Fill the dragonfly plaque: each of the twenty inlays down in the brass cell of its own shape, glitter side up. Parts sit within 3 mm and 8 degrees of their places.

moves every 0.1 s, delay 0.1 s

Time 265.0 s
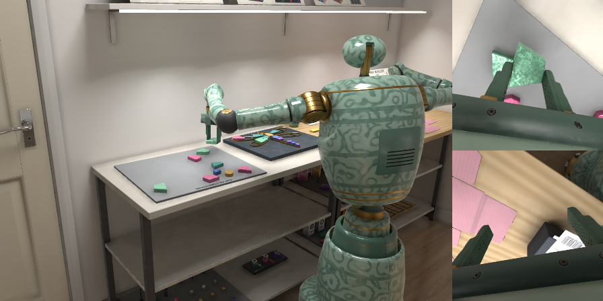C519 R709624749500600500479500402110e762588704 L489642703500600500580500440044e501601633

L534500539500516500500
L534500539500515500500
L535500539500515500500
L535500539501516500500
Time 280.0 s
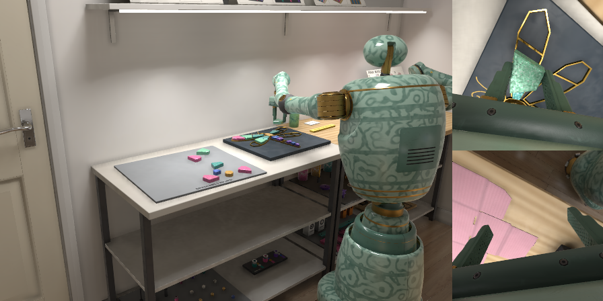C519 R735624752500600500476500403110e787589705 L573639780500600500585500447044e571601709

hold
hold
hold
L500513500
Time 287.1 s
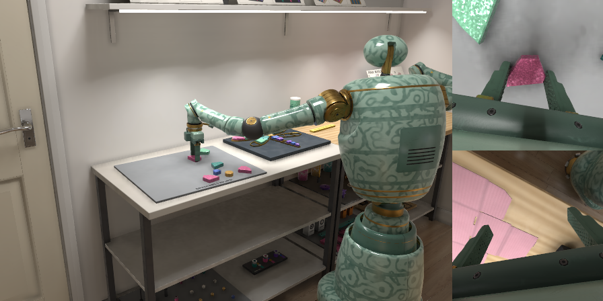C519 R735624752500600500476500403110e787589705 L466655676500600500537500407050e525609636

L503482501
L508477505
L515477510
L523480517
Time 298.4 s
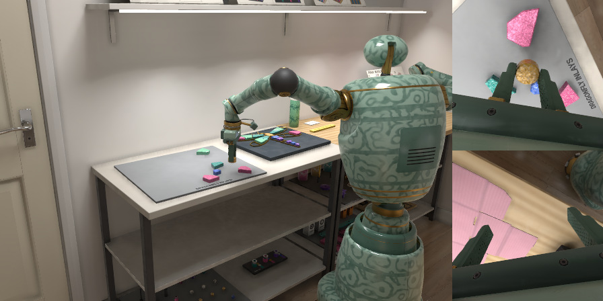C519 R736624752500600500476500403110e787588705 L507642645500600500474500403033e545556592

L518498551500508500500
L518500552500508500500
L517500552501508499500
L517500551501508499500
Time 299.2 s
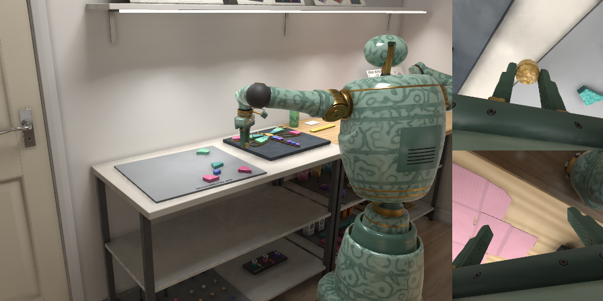C519 R735624752500600500476500403110e787588705 L522642690501600500452500412033e525578618

L517501551500508500500
L517500551500508501500
L517500552501508501500
L518499552501508501500
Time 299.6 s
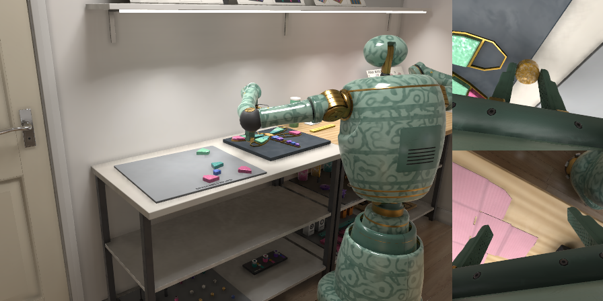C519 R735624752500600500476500403110e787589705 L530642712501600500442500419033e524604641

L518500552500508500500
L518500551500508500500
L518500551501508500500
L518500551501508501500e521502550
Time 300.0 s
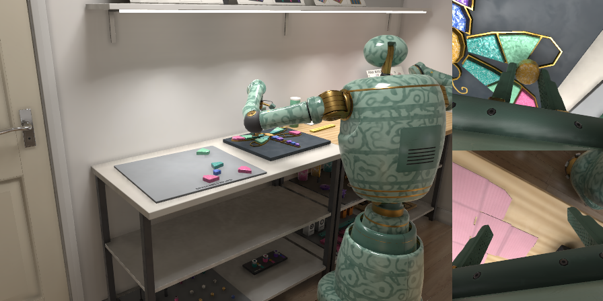C519 R735624752500600500476500403110e787589705 L538642734501600499433500426033e531609666

L517501551501508501500e523497549
L516502550501508501500
L514504545501508500500
L512505537501508500500
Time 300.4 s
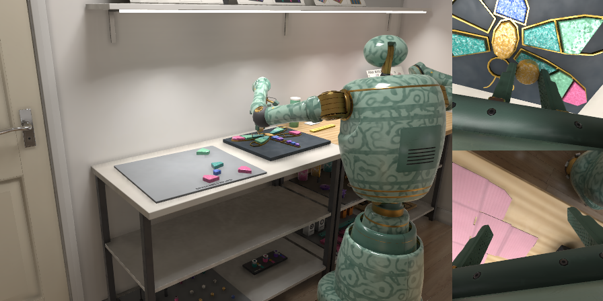C519 R735624752500600500476500403110e787589705 L546643756501600499425500434033e543609686

L508506525501507501500
L504506515501505501500
L501505507
L500503502
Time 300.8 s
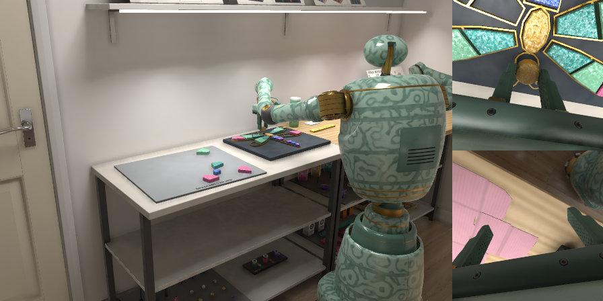C519 R735624752500600500476500403110e787589705 L548645764500600500420500440033e550609693

hold
hold
L499500499
hold
hold
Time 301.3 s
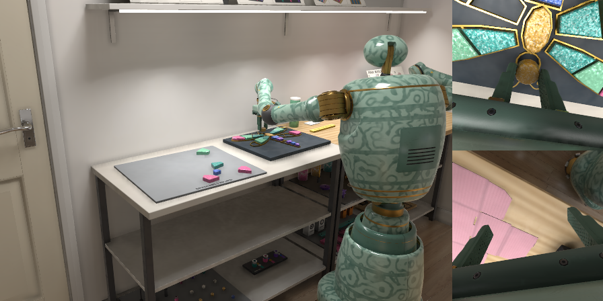C519 R735624752500600500476500403110e787589705 L548646764500600500420500440033e550609693

L500504499
L500508498
L500510499
L500510499
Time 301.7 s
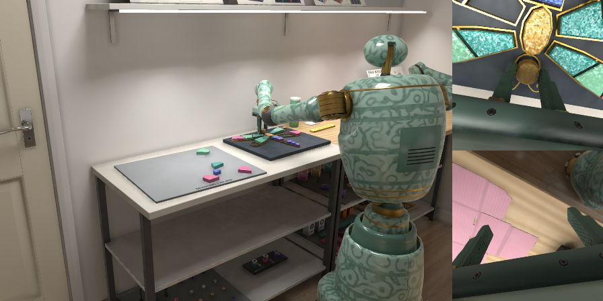C519 R735624752500600500476500403110e787589705 L548649763500600500420500440033e550611693

L500508499
L500505500
hold
hold
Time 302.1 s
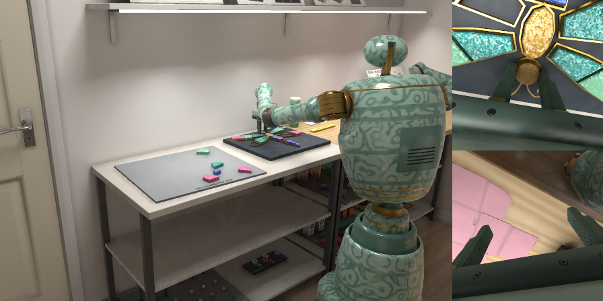C519 R736624752500600500476500403110e787589705 L548651763500600500420500440033e551612692

L500500499
hold
L500500499500500500510
hold
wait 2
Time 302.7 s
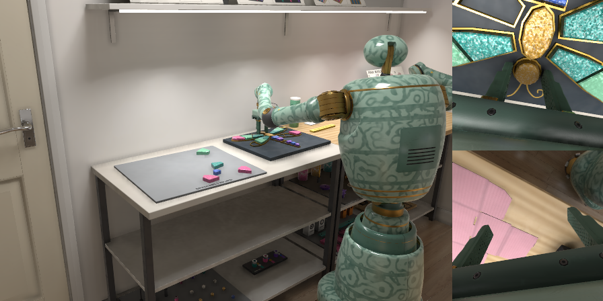C519 R735624752500600500476500403110e787589705 L548652763500600500420500440043e551612692

L500498500
L500492500
L500485499
L498485494
L495489488
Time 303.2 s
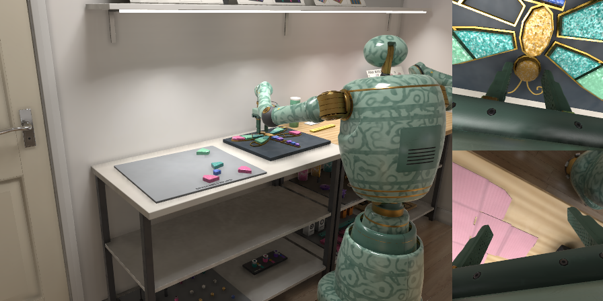C519 R735624752500600500476500403110e787589705 L548648763500600500420500440043e549610692

L490493478
L486494469
L482496459500499500500
L479498453
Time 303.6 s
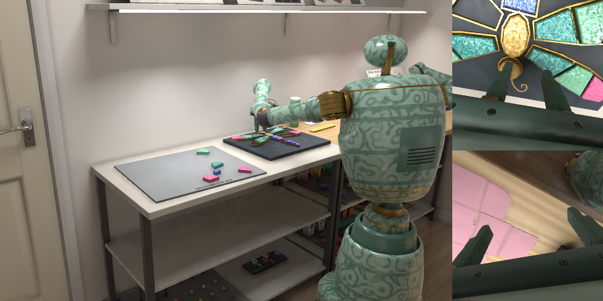C519 R735624752500600500476500403110e787589705 L543645753500600501420500440043e539611680

L477498450
L478499449
L478499449499499500500
L477499449e485493450
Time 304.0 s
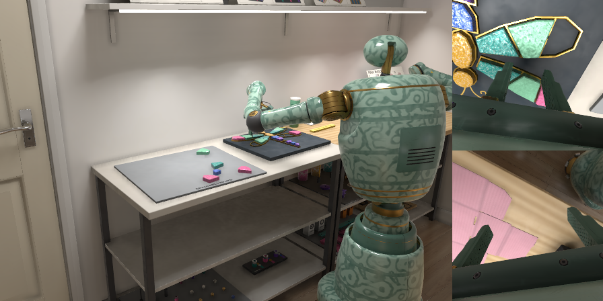C519 R735624752500600500476500403110e787589705 L534645732500600501421500439043e529609659

L477499449
L477500449
L477500449
L477499449499499499500
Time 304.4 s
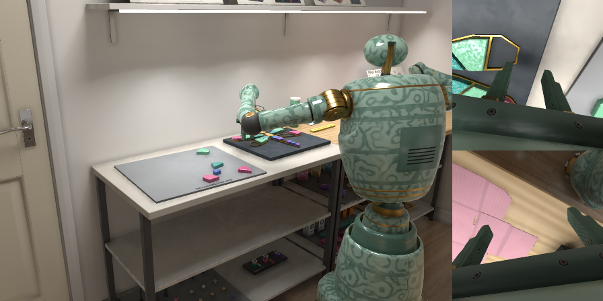C519 R735624752500600500476500403110e787588705 L523645710500600501421500438043e524602635

L478499449
L479498451e507418461
L478498452
L477498450
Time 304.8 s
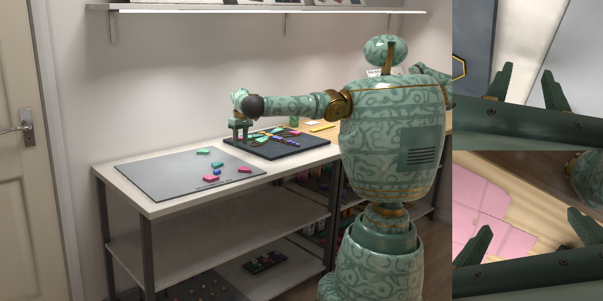C519 R735624752500600500476500403110e787589705 L514645689500600499422500438043e526572618

L476498449500499500500
L477498450
L477499450
L478500450500499500500
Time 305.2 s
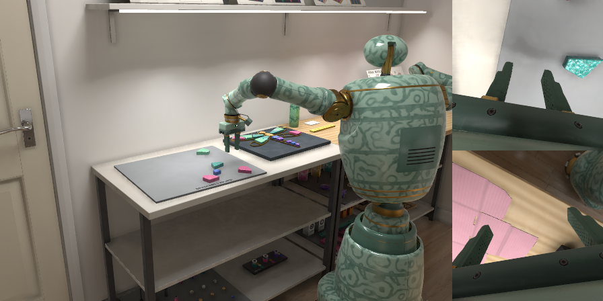C519 R735624752500600500476500403110e787589705 L503644667500600500422500437043e534559607

L478500450
L478501451
L480504456
L484506463e505506487
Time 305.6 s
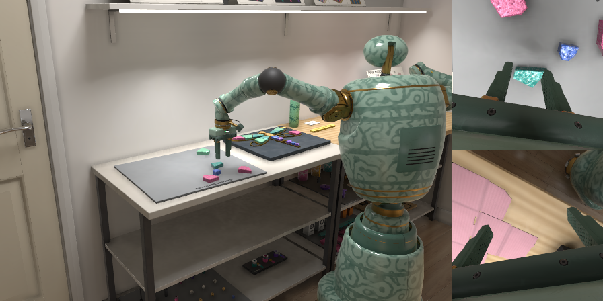C519 R735624752500600500476500403110e787589705 L493645646501600500423501436043e539557599

L489506474e503511488
L493506485499499501500e501509493
L497506493
L499504498500500500500
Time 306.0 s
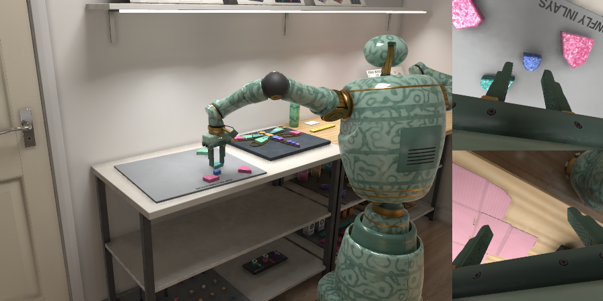C519 R735624752500600500476500403110e787589705 L489648636500600500424500436043e540560596

hold
hold
hold
L500508499500497500500
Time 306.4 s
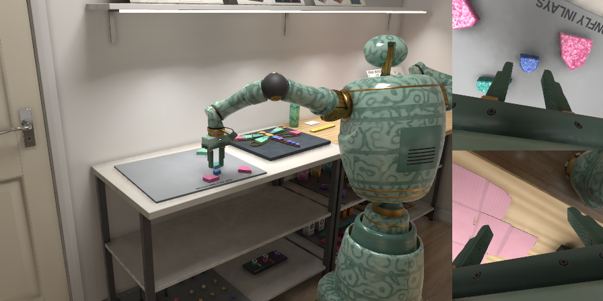C519 R735624752500600500476500403110e787589705 L489649636500600500423500436043e539561596

L500516498500494500500
L500516499
L500510500
L501504499
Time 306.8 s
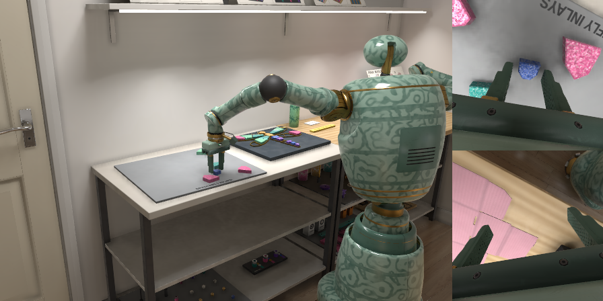C519 R735624752500600500476500403110e787589705 L489654636500600500427500432043e538562597

L501501499
L500500500500499500500
hold
hold
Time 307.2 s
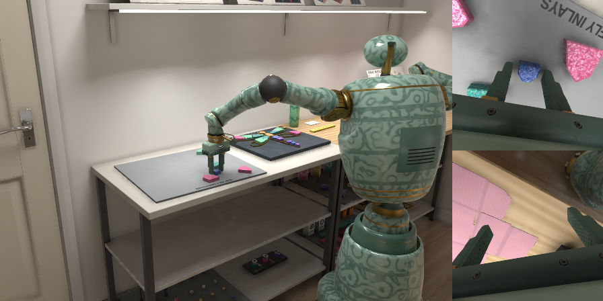C519 R735624752500600500476500403110e787589705 L489655636500600500427500431043e538563597

L500499500500500500482
hold
hold
hold
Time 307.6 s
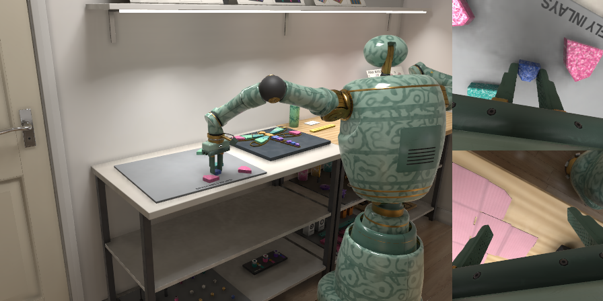C519 R735624752500600500476500403110e787589705 L489655636500600500427500431028e538563597

hold
L500493499
L501486500
L504480503500497500500
L507477508500493500500
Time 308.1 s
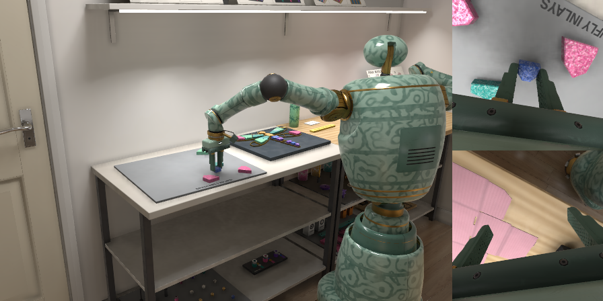C519 R735624752500600500476500403110e787589705 L489650637500600500429500430028e539560597

L514478516500487500500
L520483523500481500500
L526489530500475500500
L531494535500471500500
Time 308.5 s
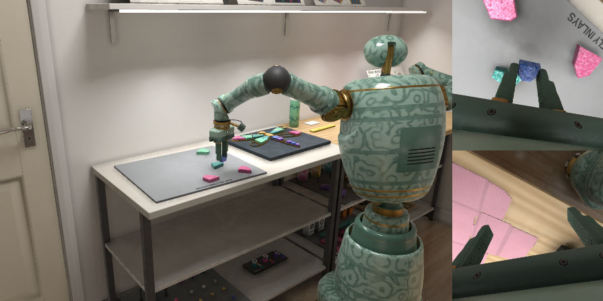C519 R735624752500600500476500403110e787589705 L498642646500600500450500413028e541553599

L533498537500468500500
L533500537501466500500
L533500537501466500500
L533500537501466499500
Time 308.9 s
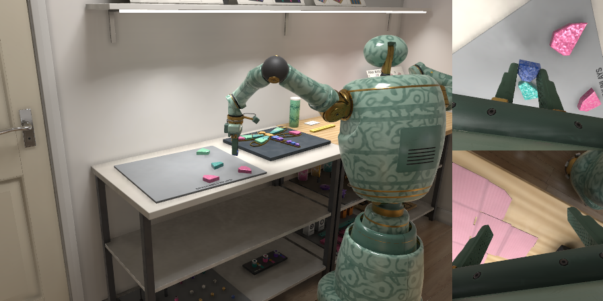C519 R735624752500600500476500403110e787589705 L512642662499600499497499400028e540546609

L533500537501465499500
L533500537501465500500e498484537
L532500537501465500500e501482542
L532500537501466500500e503485543
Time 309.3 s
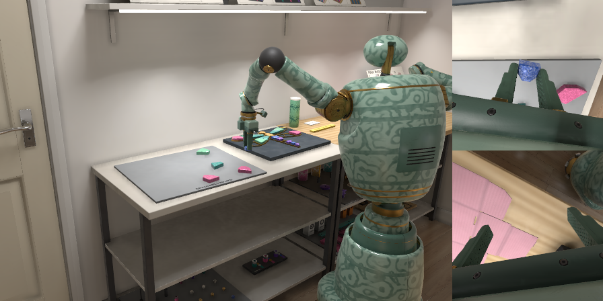C519 R735624752500600500476500403110e787589705 L525642675500600499541500409028e539541620

L533500538501466500500e500493538
L533499538501465500500e497500533
L532499537501465500500e497503531
L532500537501465499500e499505533
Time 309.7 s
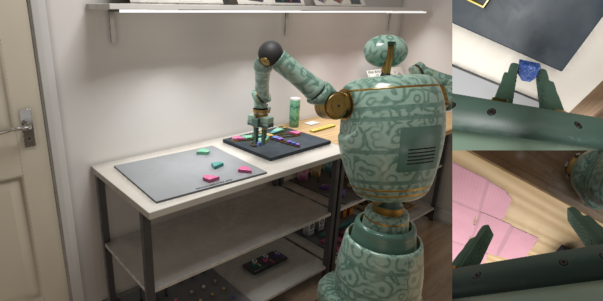C519 R735624752500600500476500403110e787588705 L541642693499600499584500446028e540537641

L532500538501465499500e501504535
L532499538501465500500e503504536
L532499538501466500500e506504537
L532499538501466500500e509505537
